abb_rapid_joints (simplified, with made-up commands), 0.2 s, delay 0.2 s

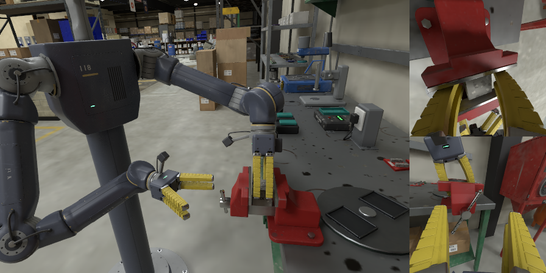R joints 22 23 -68 120 -30 -77 -86, 547 -13 73, 98 19 0, 19 -98 0, 110. L joints 64 26 -59 90 -145 104 -127, 679 78 92, 18 -31 -93, 48 -80 36, 65. Camera 914 -387 480, -62 68 -40, 75 65 -6
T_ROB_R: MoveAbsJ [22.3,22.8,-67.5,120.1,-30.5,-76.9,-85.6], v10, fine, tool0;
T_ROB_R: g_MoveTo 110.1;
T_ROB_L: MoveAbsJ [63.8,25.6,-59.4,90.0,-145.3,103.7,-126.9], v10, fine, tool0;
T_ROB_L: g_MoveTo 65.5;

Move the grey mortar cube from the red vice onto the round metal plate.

T_ROB_R: MoveAbsJ [22.3,22.8,-67.5,120.0,-30.5,-76.8,-85.6], v10, fine, tool0;
T_ROB_L: MoveAbsJ [63.7,25.6,-59.5,89.8,-145.2,103.6,-126.9], v10, fine, tool0;
T_ROB_L: g_MoveTo 29.8;
